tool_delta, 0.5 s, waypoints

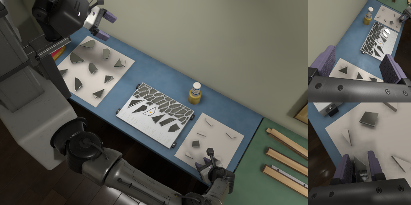R 201 1300 392, -36 70 61, 86 0 51, 35. L -202 982 897, 80 57 -18, -23 0 -97, 94. Base. Camera 1323, -1 88 48, 100 1 0

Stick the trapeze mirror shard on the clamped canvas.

R499499500500500500484 L500500500 B500500500
